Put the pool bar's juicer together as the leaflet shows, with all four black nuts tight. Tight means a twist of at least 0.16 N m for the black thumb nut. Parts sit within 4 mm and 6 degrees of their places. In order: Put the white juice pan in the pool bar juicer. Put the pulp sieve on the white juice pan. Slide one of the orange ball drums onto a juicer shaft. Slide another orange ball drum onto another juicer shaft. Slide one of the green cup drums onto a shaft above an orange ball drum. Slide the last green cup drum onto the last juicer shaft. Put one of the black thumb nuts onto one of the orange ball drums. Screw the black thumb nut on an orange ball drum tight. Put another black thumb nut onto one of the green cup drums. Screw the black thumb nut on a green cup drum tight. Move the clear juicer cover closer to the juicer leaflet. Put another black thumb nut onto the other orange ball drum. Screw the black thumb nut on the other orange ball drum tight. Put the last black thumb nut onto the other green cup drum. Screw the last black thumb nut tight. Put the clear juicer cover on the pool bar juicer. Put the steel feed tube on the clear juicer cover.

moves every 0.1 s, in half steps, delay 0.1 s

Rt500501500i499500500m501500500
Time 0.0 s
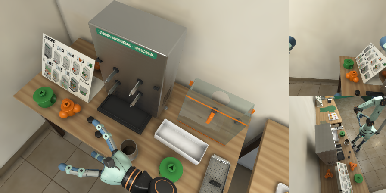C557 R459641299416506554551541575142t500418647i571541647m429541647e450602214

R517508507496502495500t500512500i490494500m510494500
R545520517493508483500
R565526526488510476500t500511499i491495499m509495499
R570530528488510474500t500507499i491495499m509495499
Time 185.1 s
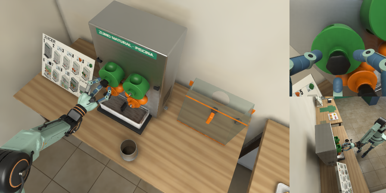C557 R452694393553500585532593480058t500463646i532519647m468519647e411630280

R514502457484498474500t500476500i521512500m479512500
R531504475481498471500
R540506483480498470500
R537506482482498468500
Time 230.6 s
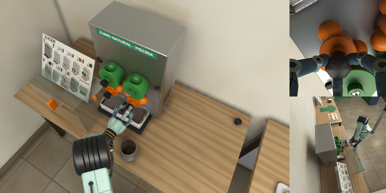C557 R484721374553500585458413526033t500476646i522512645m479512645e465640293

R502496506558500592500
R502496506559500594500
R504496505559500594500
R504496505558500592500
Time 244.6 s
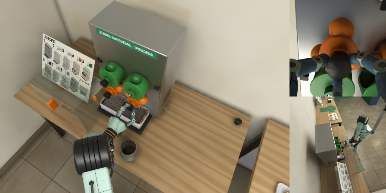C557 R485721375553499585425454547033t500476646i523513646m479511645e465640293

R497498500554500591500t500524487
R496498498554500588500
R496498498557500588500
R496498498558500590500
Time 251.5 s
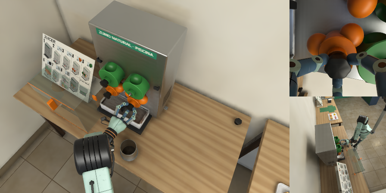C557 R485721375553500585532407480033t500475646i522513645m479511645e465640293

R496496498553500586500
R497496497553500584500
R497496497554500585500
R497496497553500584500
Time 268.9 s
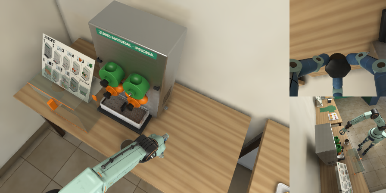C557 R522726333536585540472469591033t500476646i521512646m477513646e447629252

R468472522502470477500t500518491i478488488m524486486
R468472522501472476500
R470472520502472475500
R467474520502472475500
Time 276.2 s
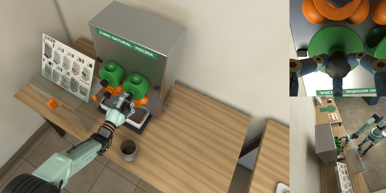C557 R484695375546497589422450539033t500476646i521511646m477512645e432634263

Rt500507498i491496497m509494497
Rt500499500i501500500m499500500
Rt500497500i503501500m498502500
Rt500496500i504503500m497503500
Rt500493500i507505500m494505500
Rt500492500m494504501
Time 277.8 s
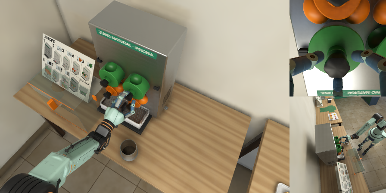C557 R483694375551499586425450544052t500466646i530517647m471517647e430633263

R500500500500502500500
hold
hold
hold
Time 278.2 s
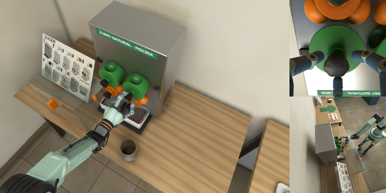C557 R483694375552499585426450545052t500466646i530517647m471517647e429633263

hold
Rt500511500i489494500m510494500
hold
Rt500502500i496498499m504498499
Rt500508496i489494494m511493494
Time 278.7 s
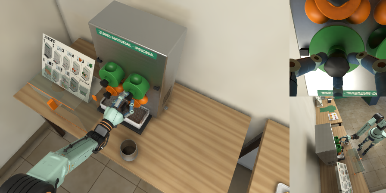C557 R483694375552499585426450545037t500473647i522513647m478513647e429633263

Rt500519491i478487486m522487486
R500500500t500527486i470483480m529483480
Ri472483482m528484482
Ri473483482
Rt500524488
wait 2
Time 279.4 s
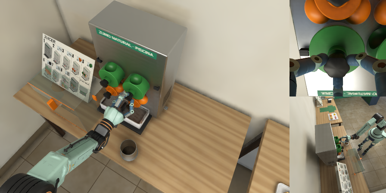C557 R483694375552499585426450545033t500474645i520512645m480512645e429633263

hold
R499500498512500521500
R499500498536500558500
R499500498551500585500
R499500498556498594500i473482482m526482483
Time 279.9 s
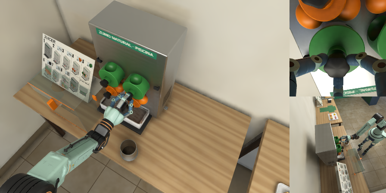C557 R483694375552499585444424533033t500474645i520512645m480513645e430633263

R499500498555498593500
R497500500556500594500
R496502498556500594500
R496502498555500593500
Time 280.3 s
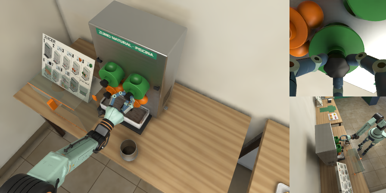C557 R484694375552499585510401493033t500474645i520512645m479512645e430633263

R496502498556500594500
R494502500556500591500
R494502500557498596500
R494500500556498594500
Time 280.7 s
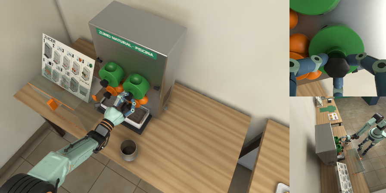C557 R484694375552499585575452454033t500474645i520513645m479513645e430633263

R494500500555500593500
R494500500556500594500i474481482
R494500500556500591500
R494498500558500593500
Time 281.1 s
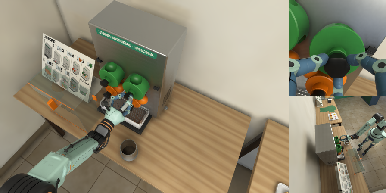C557 R484694375552500585583521449033t500474645i520512645m480513645e430633263

R493498501557498596500
R494498500557498596500
R494496500559500594500
R494496500558500593500
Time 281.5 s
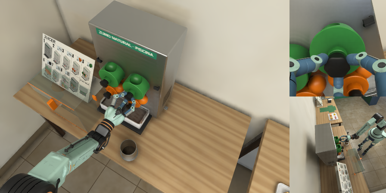C557 R484695375552500586543587474033t500474645i521512645m480513645e430633263

R494496500544500573500
R494496500521500534500m525481483
hold
R496496498
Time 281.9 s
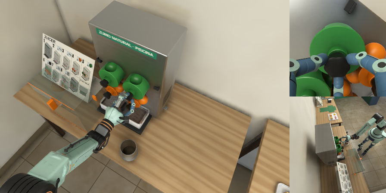C557 R484695375552500585503600499033t500474645i521512645m481513645e430633263

hold
R497496500t500513495i485490493m513489493
R498496504500498497500t500501500i499500500m501500500
R500496506499498496500t500498500i502501500m498501500
R501496504498500494500t500496500i503501500m496502500
R501496504491500486500t500496500i503501500
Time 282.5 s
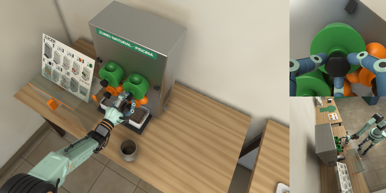C557 R484694375552499586504600498036t500473646i523513646m480514645e430633264

R500498503483500470500
R500498500470500449500t500499500
R499500498455500425500
R500500500448500411500t500501500
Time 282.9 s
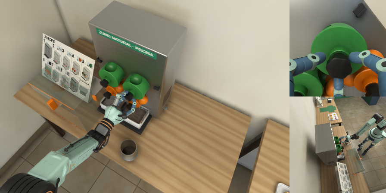C557 R484694376552499586533592481043t500469646i526515646m477515645e430633264

R500500500444500406500t500499500i501501500m497501500
R500500500444500406500i502501500m496501501
R500500500444500406500t500498500i502502500m496501501
R500500500445500407500t500498501i502501501m497501501
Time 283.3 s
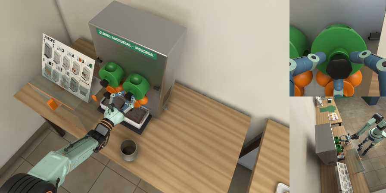C557 R484694376552499586581534452046t500468646i527515646m474516645e430633264

R500500500444500406500t500498501i502501501m498501501
R502500499444500406500
R500500500444500406500
R500500500444500406500m499500500
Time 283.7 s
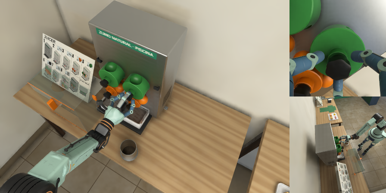C557 R484694376552499586579463452051t500466646i529516647m472517646e430633264

R500500500444500406500
R500500500444500406500
R500500500444502406500
R500500500444502406500
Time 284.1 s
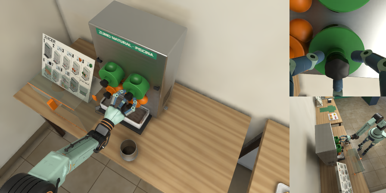C557 R484694376551499586529406482051t500466646i529516647m471517646e430633264

R500500500444500409500
R500500500444500409500
R500500500445500407500
R500500500444500406500
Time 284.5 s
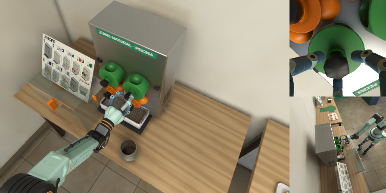C557 R484694376552499586460412524051t500466646i529516647m471517646e430633264

R500500500445500407500
R500500500445500407500
R500500500445502407500
R500500500444502406500
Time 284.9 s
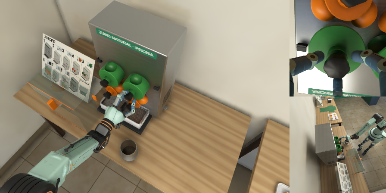C557 R484694376551499586417475550051t500466646i529516647m471517646e430633264

R500500500445500407500
R500500500458500428500
R500500500479500466500
hold
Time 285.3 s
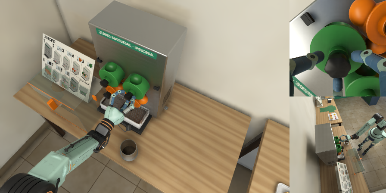C557 R484694376552499586427552545051t500466646i529516647m471517646e430633264

hold
hold
Rt500512500i490495500m510494500
hold
Rt500502499i496498499m503498499
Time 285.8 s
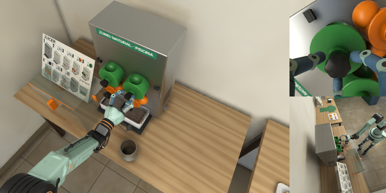C557 R484694376552499586427553544042t500472647i525515647m475515647e430633264

Rt500510495i486492493m512493494
Rt500520490i474484485m523487486
Ri475485486m523487487
R499500498512500521500
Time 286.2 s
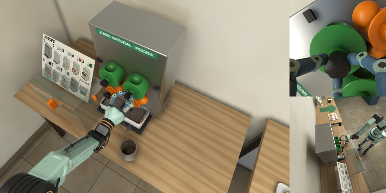C557 R484694376552499586427553544034t500474646i522513646m479511645e430633264

R499500498535500557500t500521490i474484484m524487486
R499500498549500582500t500524488i471483481m527485483
R499500498553500591500t500525487i469482480m528484482
R499500498555500593500
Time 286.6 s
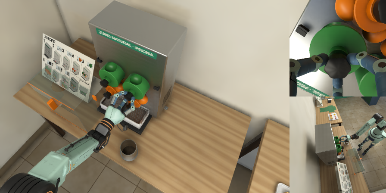C557 R484694376552499585415493552033t500475645i522513646m480511645e430633264

R497500500555500593500
R497502500555500593500
R496502498555498590500
R496500498555498590500
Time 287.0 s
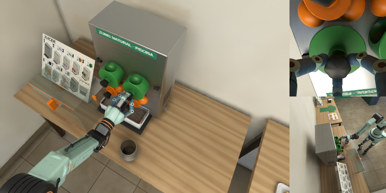C557 R484694376552499585439429536033t500475645i521513646m479511645e430633264

R496500498555500593500
R494500500554500591500
R494500500555500590500
R494500500555498590500i471481480
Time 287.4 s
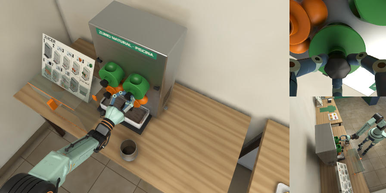C557 R484694376552499585509401493033t500475645i521513646m479511645e430633264

R494500500555498593500
R494498500553500591500
R494498500554500588500
R494498500555500590500
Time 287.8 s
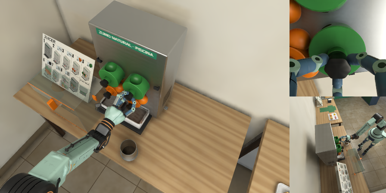C557 R484694376552500585568440458033t500475645i521513646m479511645e430633264

R494498500556498591500
R494498500556498591500
R494496500556500591500
R494496500553500591500
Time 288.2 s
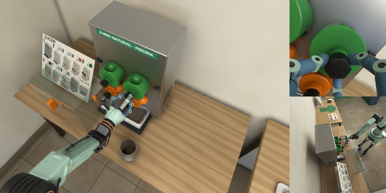C557 R484695376552499585585506448033t500475645i521513646m479512645e430634264

R494496500555500590500t500524488i471479479
R496496498556500591500
R496496498555498590500
R496496498556500591500
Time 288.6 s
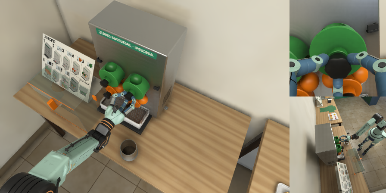C557 R484695376552500585556576467033t500475645i522513646m480512645e430634264

R496496498555500590500
R497496497544500570500
R497496497520500533500
R497498497506500510500
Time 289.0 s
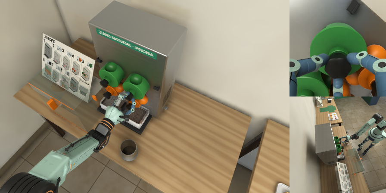C557 R484694376552500585503600498033t500475645i522512646m480512645e430634264

hold
hold
R497498497500500497500t500513495i483489492m515491493
R497498497499500496500t500501500i499500500m501500500
R499498498496500495500t500498500i502501500m498501500
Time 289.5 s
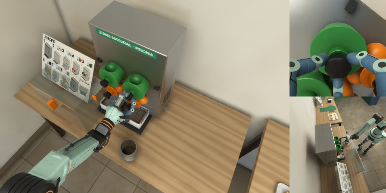C557 R484694376552499585503600499033t500475645i523512646m480512645e430634264

R499498498496500493500t500496500i503501500m497502500
R499498498488500479500t500494500i505502500m494503500
R500500500476500460500i505502500m493504501
R500500500463500437500t500496501m494503501
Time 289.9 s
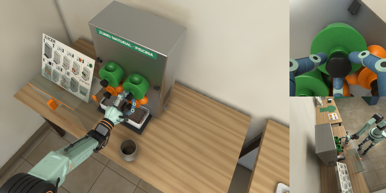C557 R484694376552499585512599493042t500471646i526515646m477514645e430633264

R500500500450500416500
R500500500447500409500i500501500
R500500500444500406500t500499500
R500500500444500409500
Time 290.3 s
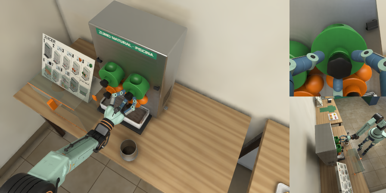C557 R484694376552499585568561459051t500467647i530517646m471517646e430633264

R500500500445500407500
R500500500444500406500
R500500500443500404500
R500498500444500406500
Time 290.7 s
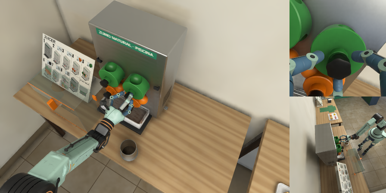C557 R484694376552499585585493448052t500466646i529517646m471517646e430633264

R502500499444500406500
R500500500445500407500
R500500500444500406500
R500500500443500404500
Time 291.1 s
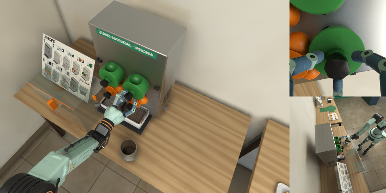C557 R484694376552499586553422467052t500466646i529517646m471517646e430633264

R500500500444500406500
R500500500445500407500
R500500500444502406500
R500500500445502407500
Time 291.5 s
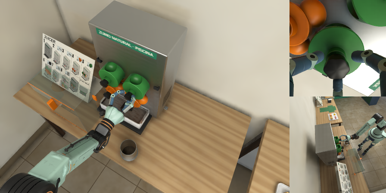C557 R484694376551499586484402508052t500466646i529517646m471517646e430633264

R500500500444500409500
R500500500442500407500
R500500500444500406500
R500500500443500404500
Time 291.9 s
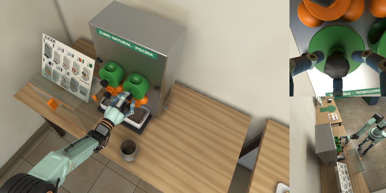C557 R484694376552499586428446543052t500466646i529517646m471517646e430633264

R500500500443500404500
R500500500445500407500
R500500500450500414500
R500500500469500445500
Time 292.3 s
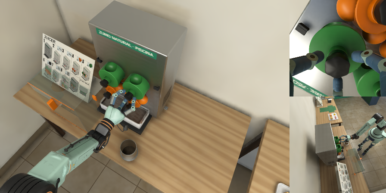C557 R484694376551499586420536548052t500466646i529517646m471517646e430633264

R500500500489502481500
hold
hold
Rt500506500i495497500m504497500
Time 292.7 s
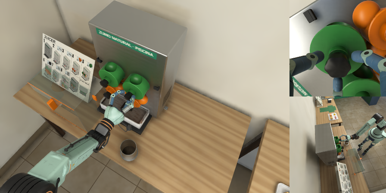C557 R484694376552499585428553545052t500466646i529517646m471517646e430633264

Rt500512500i490494500m510494500
hold
Rt500506498i491495497m509495497
Rt500515492i480488489m518490490
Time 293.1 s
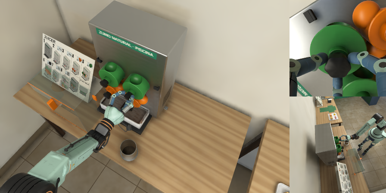C557 R484694376552499585428553545037t500473647i523514647m478513646e430633264

Rt500522488i472483482m526485484
R500500500504498507500t500519491i476485486m521488488
R499500498522498539500
R499500498542500572500t500517493i478486488m519489490
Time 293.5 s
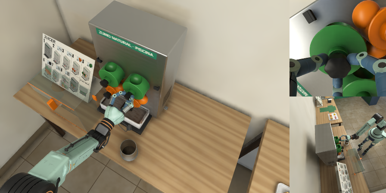C557 R484694376552499586426550545033t500474646i522513646m480512645e430633264

R499500498552500587500t500519492i477486487m520488489
R497500500555500590500t500521490i474484484m523486486
R497500500553500591500t500524488i471483481m526484483
R497500500553498591500t500525487i470482480m527484482
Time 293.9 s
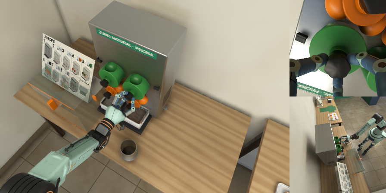C557 R484694376552499585416482551033t500474646i522513646m480512645e430634264

R497500500554498588500
R497500500554500588500
R497500500555500593500
R496500501552498589500
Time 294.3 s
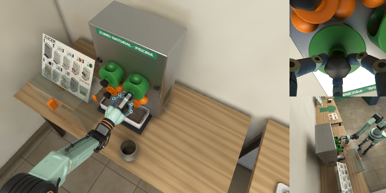C557 R484694376552499585453416528033t500475645i521513646m480512645e430634264

R494500500555498590500
R494500500555500590500
R494500500554500588500
R494498500555498590500i471480480m527483482
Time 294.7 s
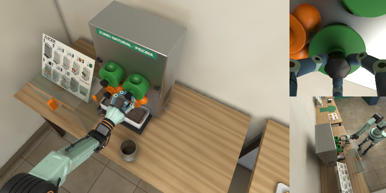C557 R484694376552499585518402488033t500475645i521513646m480512645e430633264

R494498500555498590500
R494498500553500591500
R494498500553500591500
R494498500556500591500
